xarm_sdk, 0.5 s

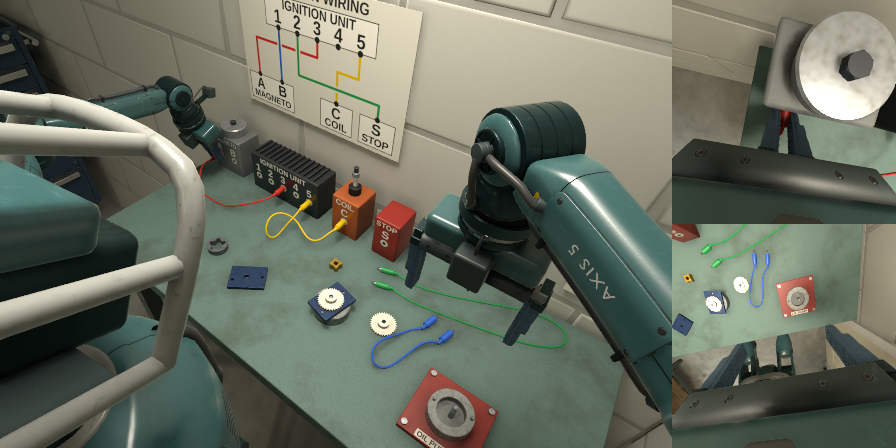R 357 -210 287, 0 0 -100, 0 -100 0, 110. L 573 510 54, 35 1 -93, 0 -100 -1, 12. Base. Camera 56 -249 665, 58 42 -70, 60 -80 3
right.set_servo_cartesian([357.3, -210.0, 286.9, -180.0, -0.2, 0.0])
right.set_gripper_position(850)
left.set_servo_cartesian([573.1, 510.1, 53.9, -179.2, -20.8, -0.1])
left.set_gripper_position(89)
base.move(0.0, 0.0, 0.0)

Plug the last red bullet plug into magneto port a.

right.set_servo_cartesian([359.8, -210.0, 285.9, -180.0, 0.0, 0.0])
left.set_servo_cartesian([571.0, 509.6, 53.5, -179.3, -23.3, -0.5])
left.set_gripper_position(3)
base.move(0.8, 0.1, -0.1)
